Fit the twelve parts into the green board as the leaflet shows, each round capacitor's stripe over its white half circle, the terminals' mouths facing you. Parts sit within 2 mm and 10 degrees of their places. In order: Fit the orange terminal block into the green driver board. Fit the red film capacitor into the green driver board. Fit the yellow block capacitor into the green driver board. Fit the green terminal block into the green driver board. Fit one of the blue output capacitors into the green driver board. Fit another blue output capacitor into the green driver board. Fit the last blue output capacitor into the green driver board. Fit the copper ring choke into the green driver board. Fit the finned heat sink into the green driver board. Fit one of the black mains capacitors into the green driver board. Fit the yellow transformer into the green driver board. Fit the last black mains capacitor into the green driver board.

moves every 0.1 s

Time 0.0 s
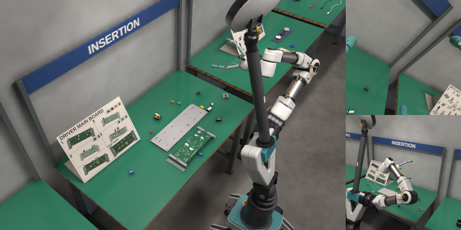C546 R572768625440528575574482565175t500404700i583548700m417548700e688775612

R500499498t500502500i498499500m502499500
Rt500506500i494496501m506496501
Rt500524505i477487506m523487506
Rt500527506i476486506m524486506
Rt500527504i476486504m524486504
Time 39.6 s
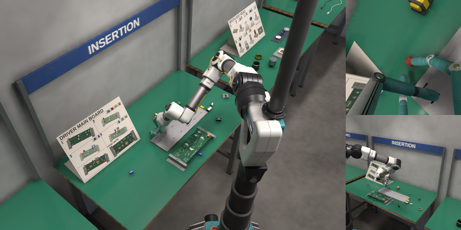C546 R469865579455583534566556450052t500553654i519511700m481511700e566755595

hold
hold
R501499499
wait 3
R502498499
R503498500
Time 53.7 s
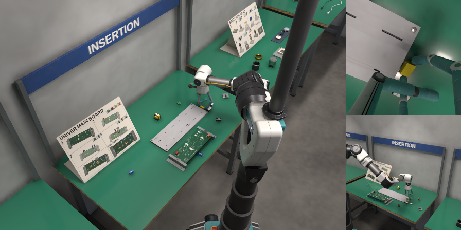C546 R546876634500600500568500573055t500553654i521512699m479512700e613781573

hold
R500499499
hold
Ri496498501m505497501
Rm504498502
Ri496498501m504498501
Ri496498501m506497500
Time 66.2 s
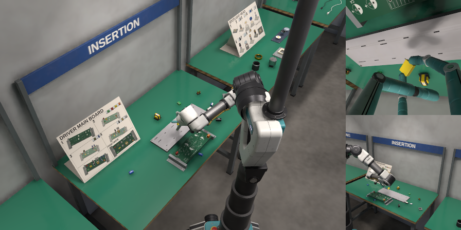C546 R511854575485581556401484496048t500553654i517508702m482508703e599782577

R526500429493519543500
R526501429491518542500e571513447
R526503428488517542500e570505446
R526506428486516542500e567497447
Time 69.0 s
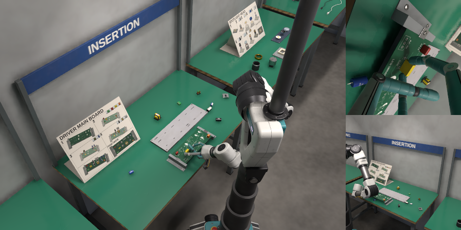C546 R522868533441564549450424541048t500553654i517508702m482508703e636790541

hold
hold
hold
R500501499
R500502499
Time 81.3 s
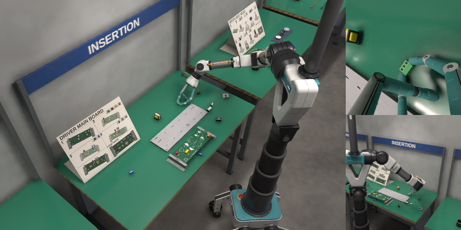C546 R509874645447577464564564542046t500553654i517508703m485506702e627781638

Rm507500498
hold
hold
R501490499
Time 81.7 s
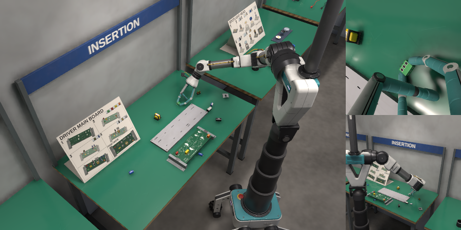C546 R509874645447577464564564542046t500553654i517508702m484507702e627781638

R502479498501500500500
R502463493503498502500
R504451483507495503500
R506448466514491506500
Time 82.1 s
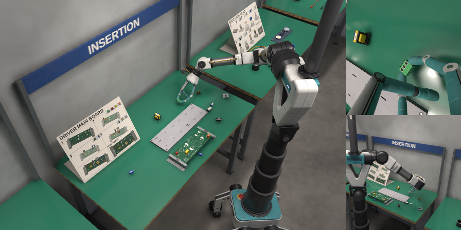C546 R509866644446577466563564545046t500553654i517508702m484507702e631777641

R507451451520487508500
R508459440524485510500
R508467435525483511500
R508475432526482510500
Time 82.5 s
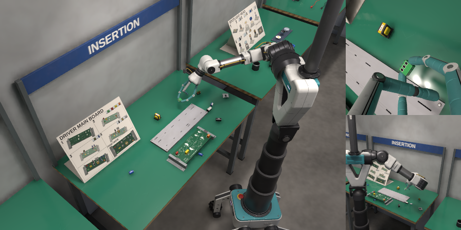C546 R511853629444579477549555568046t500553654i517508702m484507702e641773642

R508481431528481510500
R508488429530481509500e508528477
R508492427531480508500
R508495424533480506500
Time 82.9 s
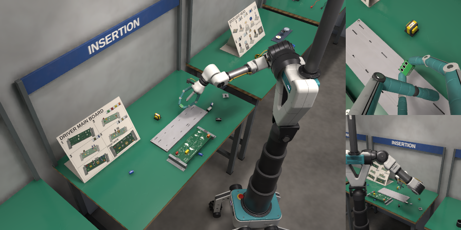C546 R513849608441580490529533590046t500553654i517508702m484507702e645781635

R508496421535479505500
R508497419536478504500e477538465
R508497418536478502500e470537463
R508497419536478500500e463537459
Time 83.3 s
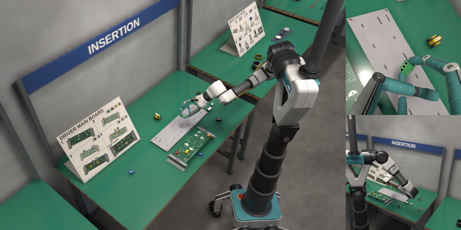C546 R516848584438578506505496600046t500553654i517508702m484507702e639794624

R509498419536479499500e459537452
R509498418537479497500e455536445
R509498417537479495500e453533438
R509498417537479493500e451529432
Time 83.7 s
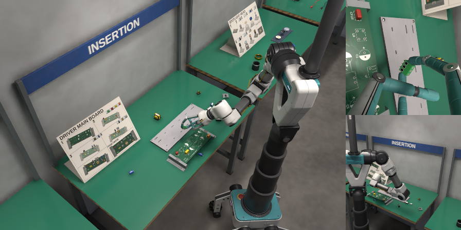C546 R518848560437574523482457589046t500553654i517508702m484507702e625807607

R509498417537480491500e451524427
R509498417537481489500e452519422
R508499419536482488500e467515414
R507506431531485489500e487512418
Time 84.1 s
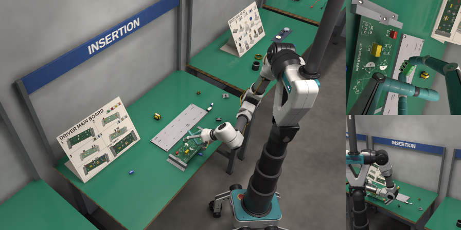C546 R520848535439569539460430559046t500553654i517508702m484507702e610814582

R507514446524488491500e506509429
R505520467515493494500e516506452
R504522483e516503474
R502516494
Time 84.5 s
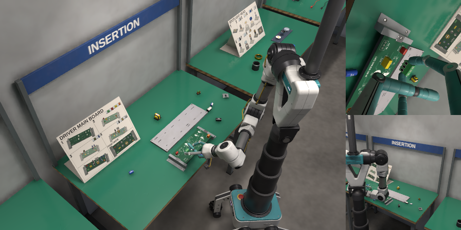C546 R521853522440564548449423539046t500553654i517508702m484507702e612816563

hold
hold
hold
hold
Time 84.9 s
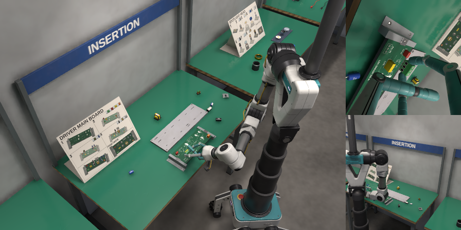C546 R522855522440564548448423538046t500553654i517508702m484507702e613816562

hold
hold
hold
R501500499
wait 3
R500505500500499501500
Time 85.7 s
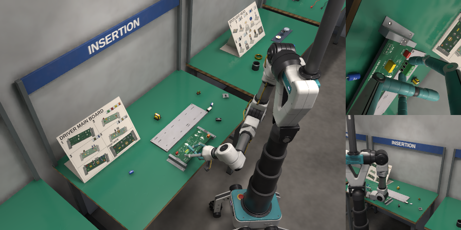C546 R522856522440564548448423538046t500553654i517508702m484507702e613816562

R499512500499499501500
R500522500
R500526500
R501526499
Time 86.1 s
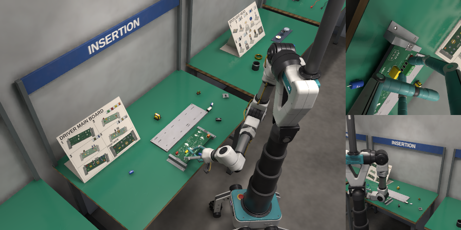C546 R521862522439564547448423538046t500553654i517508702m484507702e614816563

R501521499
R501513499
hold
hold
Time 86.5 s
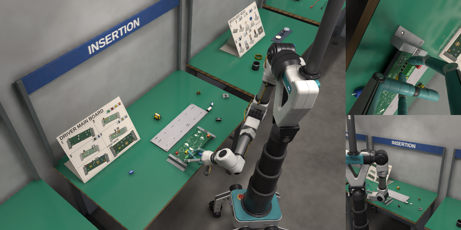C546 R521867522439564547449423538046t500553654i517508702m484507702e615816562

hold
hold
R501500499500499501500
R500502499
R501503499
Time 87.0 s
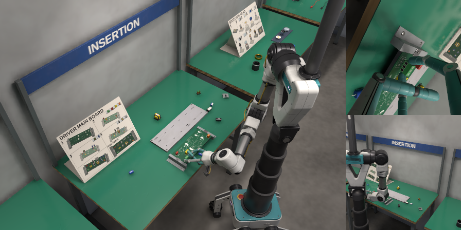C546 R521867522438564546449423538046t500553654i517508702m484507702e615816563

R501503499
R501503499
R501503499
hold
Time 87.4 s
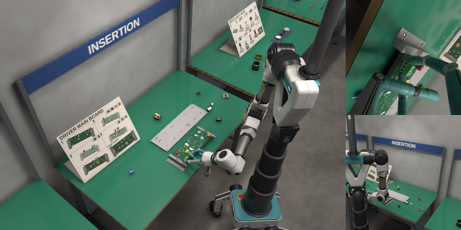C546 R521869522438564546449423538046t500553654i517508702m484507702e615816563

hold
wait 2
R501500499
R501501499
R501502499
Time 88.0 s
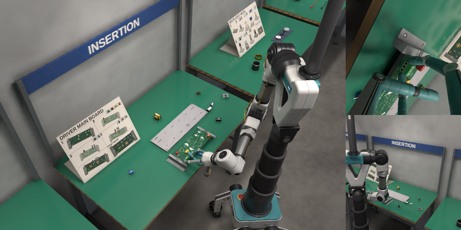C546 R521869522438564546449423538046t500553654i517508702m484507702e615817563

hold
hold
hold
Ri505503500m495503500
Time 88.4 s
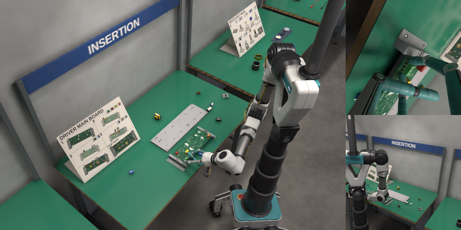C546 R521870522438564546449423538047t500553654i517508702m484507702e615817563

Ri506503500m494503500
Rm494503500
Ri503502499m497502499
Ri500501499m500502499
Ri500501499m501501499
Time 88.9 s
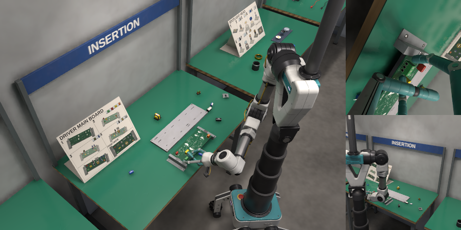C546 R521870522438564546449423538055t500553654i522511701m478511701e615817563

Ri499501498m501501499
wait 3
R503491498
R506481497e500500502
R512464499498500497500e504501506
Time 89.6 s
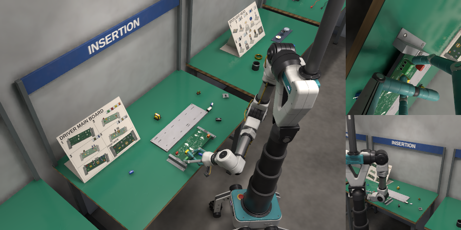C546 R522868521438564546449423538055t500553654i521512700m479512700e615817563

R518453504496500493500e507501510
R526456515491499486500
R532466525487498480500
R537481533484497476500
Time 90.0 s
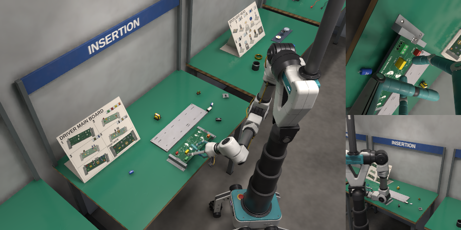C546 R529856524446574539440433544055t500553654i521512700m479512700e619817568

R538493535483496474500
R534511531485496477500e526497531
R527525525488497482500e522496529
R516531516492498488500
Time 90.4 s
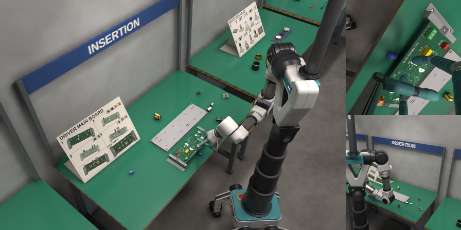C546 R541858533466591523424459550055t500553654i521512700m479512700e628816577

R507528508
R502518503
hold
hold
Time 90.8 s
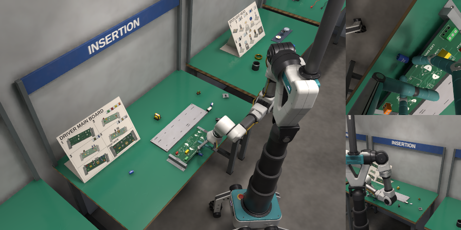C546 R543866536471594519421466551055t500553654i521512700m479512700e630816580

R501500499
hold
hold
Ri496498500m504498500
hold
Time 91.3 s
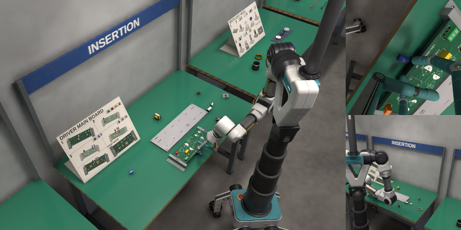C546 R543866536471594519421466551052t500553654i519511700m481511700e630816580

hold
Ri499499500
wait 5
R499505500
R498512501
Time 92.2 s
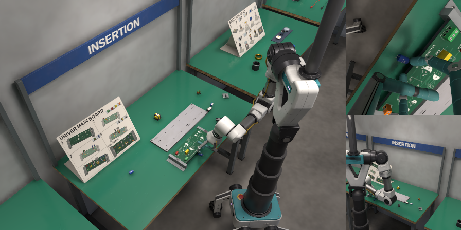C546 R543867536471594519421466551049t500553654i517510699m483510700e630816580

R496519502500499500500
R495523502
R496522502
R497518501
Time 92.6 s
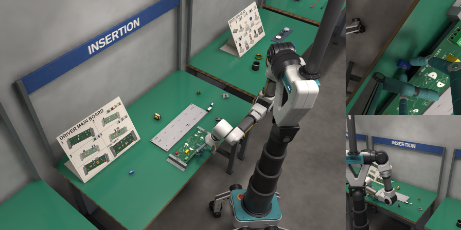C546 R541874537471594519421466550049t500553654i517510699m483510700e630815581

R498511501
hold
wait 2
R501499499
hold
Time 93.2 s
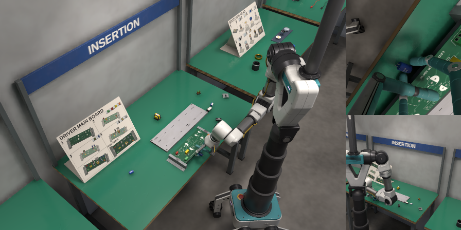C546 R541876537471594518421466550049t500553654i517510699m483510700e630815581

Ri495497501m505497501
Ri496498501
Ri495497501m505497500
Ri494497500m507496499
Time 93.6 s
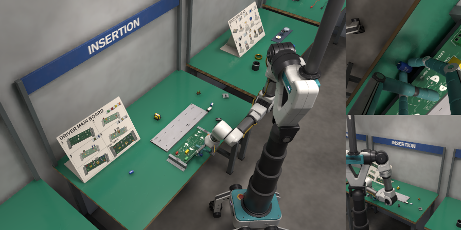C546 R541876537471594518421466550043t500553654i514508701m487507701e630815581

Ri493496499m508496498
Ri492496498m508496498
Rm510496497
Rm511496496
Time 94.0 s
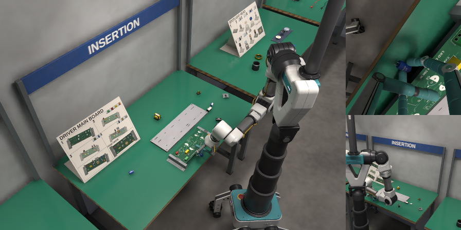C546 R541876537471594518421466550041t500553654i513506701m489505701e630815581

Rm512497496
Rm512498496
hold
hold
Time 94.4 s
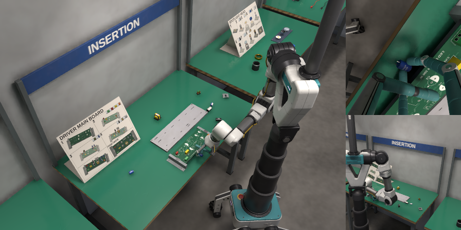C546 R541876537471594518421466550040t500553654i514505702m490505700e630815581

R501491499
R501480500500498500500e496499505
R502464504501492497500e491498512
R505452510503483494500e484495521
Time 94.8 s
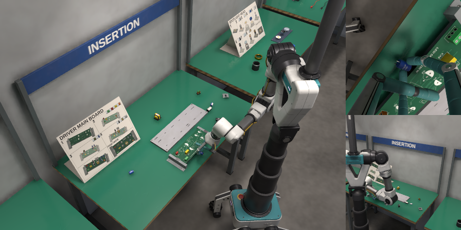C546 R541871537471594518419466548040t500553654i515505702m491505700e629815582

R508451518505471489500
R512458524506460486500
R513468529506453484500
R514476531505450483500
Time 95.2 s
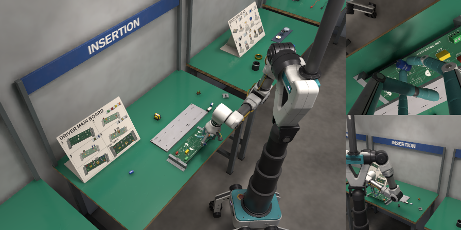C546 R545857545479597512403478507040t500553654i515505702m491505700e623812594

R514483531504448484500
R515489531502448485500e480464564
R514494530501447486500
R515497531499447486500
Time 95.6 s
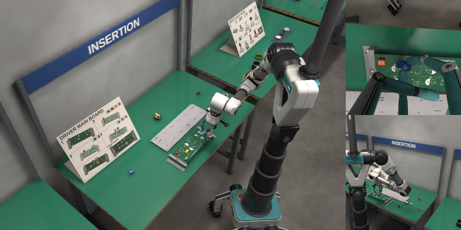C546 R550854554489599506413493452040t500553654i515505702m491505700e617802614

R514498530498447487500
R515498530496447488500
R515498530495447489500
R514498530493447490500
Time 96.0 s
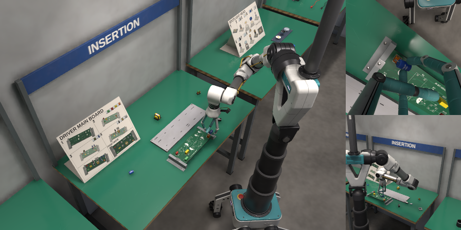C546 R555854564501600499454500411040t500553654i515505702m491505700e613787631

R514499531491447491500
R514499531490447492500
R514501531488447493500
R514503530487448494500
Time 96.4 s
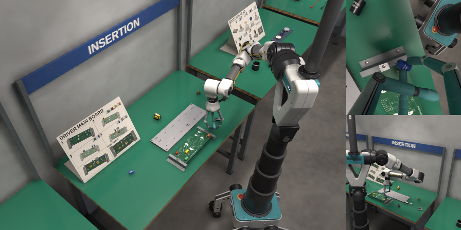C546 R560854573512599492509491401040t500553654i515505702m491505700e612771644

R514508530486448495500
R514514530485449496500
R514521530483450498500
R513529528483453498500
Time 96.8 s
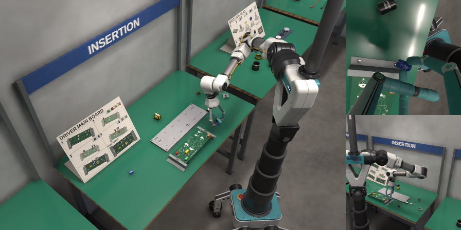C546 R565859582523596486559475423040t500553654i515505702m491505700e612759650

R511538523485461499500
R508544516489472500500
R505541509494483500500
R503532504
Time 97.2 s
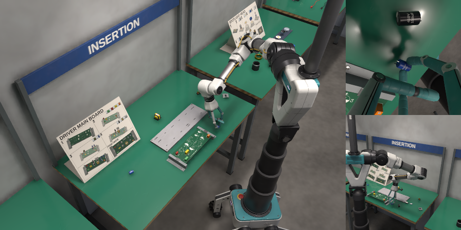C546 R567872587529594482578466448040t500553654i515505702m491505700e613761649

R502519501
hold
R501503498500500501500
hold
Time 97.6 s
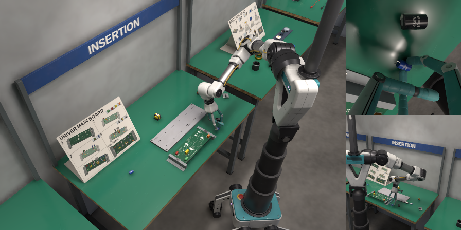C546 R568876588529594482579466449040t500553654i515505702m491505700e613764648

hold
R501499499
Ri503502500m495503500
Ri505503500m496502499
Ri506503500m496502499
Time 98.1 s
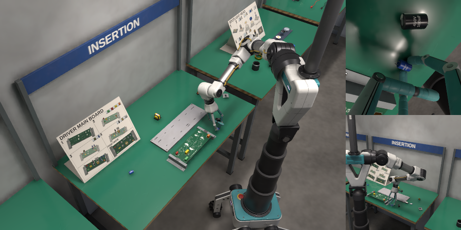C546 R568876588528594482579466449044t500553654i517506702m488506699e613764648

Ri502502500m495503500
Ri498501499m495503501
R501499499i497501499
Ri498501498
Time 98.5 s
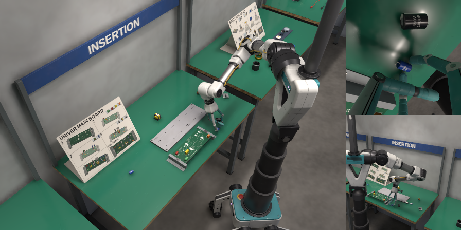C546 R568876588528594482579467449049t500553654i517509700m483509700e613764648

Ri499501499
hold
Ri500501500
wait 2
R502497499504500505500
R504496498508500511500
R506495497512500518500
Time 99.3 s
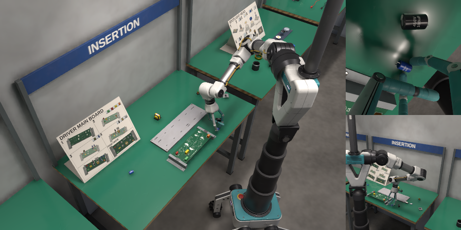C546 R568876588525596485581471448049t500553654i517510700m483509700e614763648

R507494496514500523500e524493506
R508494494515500525500
R508495493515500526500
R507496493516500527500
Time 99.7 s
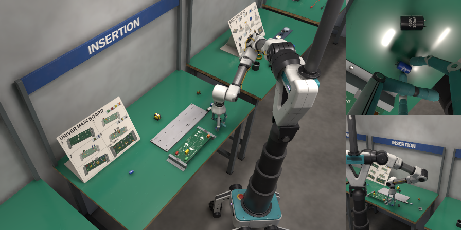C546 R568875588500600501584500446049t500553654i517510700m483509700e621763649

R507497494516501527500
R507498494516501527500
R507499494516501527500
R507500494517500527500
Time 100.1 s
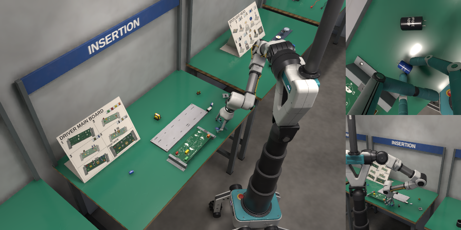C546 R568874588473595518579533448049t500553654i517510700m483509700e631771645

R507501495516500526500
R506502495514500523500
R505502496511500519500
hold
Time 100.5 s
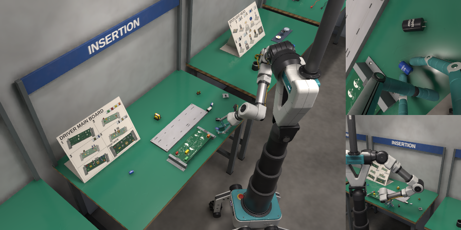C546 R569874588451581533567559455049t500553654i517510700m483509700e640780638

R501500498504500507500
hold
R500500499501500501500
hold
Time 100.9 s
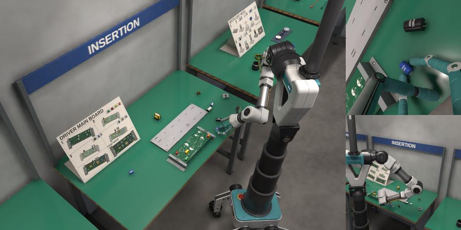C546 R569874587446577535564564457049t500553654i517510700m483509700e641782636

hold
R500499499
hold
hold
R499499499
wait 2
R500499499i495497501m505498501
hold
